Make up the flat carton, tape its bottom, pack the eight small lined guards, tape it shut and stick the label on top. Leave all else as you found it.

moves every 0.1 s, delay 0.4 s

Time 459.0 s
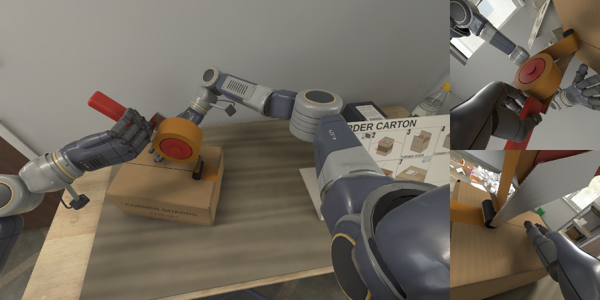C550 R468625351484597484431477432026t556604574i527644597m508645611r482644598l461623585e548572330 L452575327524495597403508525008t534463622i526432627m505448622r488449620l473444609e390610220 E480550

R501509499 L493502500500498503500
R500506498i500501499 L487502500500497502500r500499500
Rm500496504r501499502 L483502501
Rm501496505 L481503503
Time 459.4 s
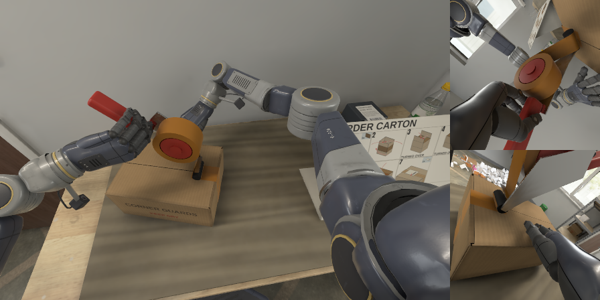C550 R475628359486598486430480431030t556604574i527644597m504654601r482644598l461623585e546571330 L452575327524495597403508525008t534463622i526432627m505448622r488448620l473444609e390610220 E480550

Ri500499501r501498503 L480503504500499501500m500504498r500501500e499498499
Rr501499501 L479503503e499498499
Rm500494507 L479503503500500501500e499498500
Ri499498501m500494507 L479503503r500499500e498498501
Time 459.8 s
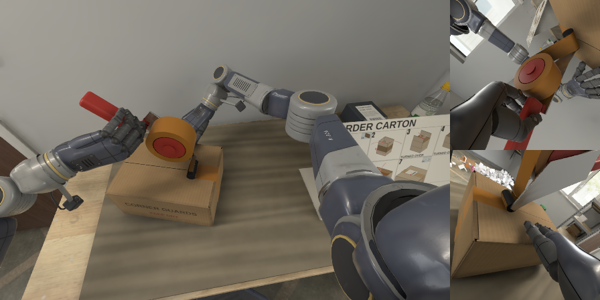C550 R475629359484598485430479432032t556604574i527646594m504656598r482646596l461623585e546572330 L446575328522495597403508522008t534463622i526432627m505448622r488448620l473444609e390610219 E480550

Ri499498502m500493508r501498503 L479503503500500501500e498498502
Ri499497503r501497503 L479503503e498498502
Rm501492509r501497503 L480503504500500501500r500501500e497497503
Ri500497503 L480503504e496496503
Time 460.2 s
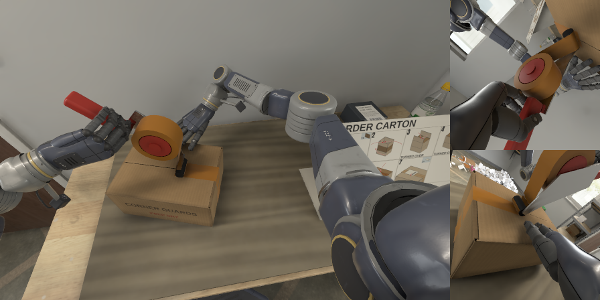C550 R475629359484598485430478432032t556604574i527645595m504656599r482646596l461623585e546573330 L438576329522495598403510522008t534463622i526432627m505448622r488449620l473444609e391611218 E480550

Ri500497503 L480503503500500501500
Ri500498502m501493508 L479503503m500505497r500499500
R500505498m501493508 L479503503e502503508
R500506498 L480503504e502502508
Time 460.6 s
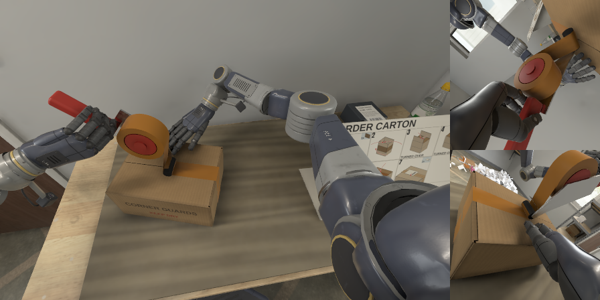C550 R475629359484598485430478432030t556604574i526643596m504655600r482645597l461623585e546573330 L429576331522495597403512522008t534463622i526432627m504448622r488448620l473444609e391611218 E480550

Rm502492508 L480504504500500501500r500501500e498497506
R500507498m502493508 L480503503
Rm502492508 L480503503e498498507
R500507498 L480503504500499502500m501505497r500499500e501501510
